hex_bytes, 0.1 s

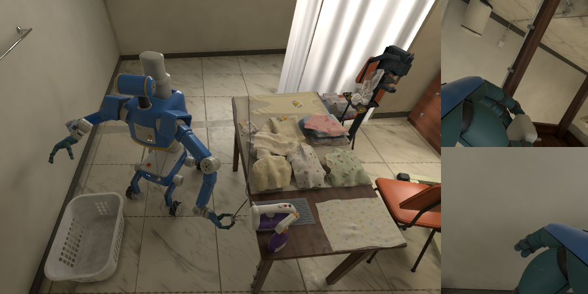R -866 1036 881, 14 37 -92, -99 10 -11, 96, tips 15 -12 123, 21 106 124, 4 106 125. L 74 1384 704, 94 -32 8, -13 -14 98, 29, tips 14 -24 124, 25 -67 125, 4 -69 125. Base. Camera 1837, 0 73 69, 100 0 0

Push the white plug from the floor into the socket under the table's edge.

800800800800800800000800800800800800800800800800800800800800800800DA5800800800800800800800800800800800800
